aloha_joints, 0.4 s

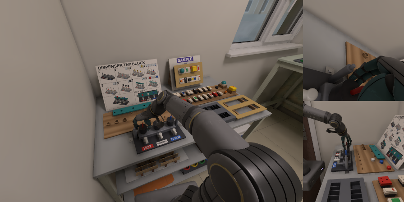R joints -30 -8 -26 117 35 56 -78, 397 113 74, 0 0 -100, 42 91 0, 44, tips 13 11 104, 18 68 106, 3 68 106. Torso joints 412. Camera 24 142 537, 77 -15 -62, -20 -98 0
[-0.528, -0.142, -0.459, 2.050, 0.616, 0.974, -1.368, 0.55, 0.013, 0.011, 0.104, 0.018, 0.068, 0.106, 0.003, 0.068, 0.106, 0.412]

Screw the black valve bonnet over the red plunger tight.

[-0.523, -0.162, -0.440, 2.071, 0.596, 0.935, -1.308, 0.43, 0.013, 0.014, 0.105, 0.018, 0.063, 0.106, 0.003, 0.062, 0.106, 0.412]
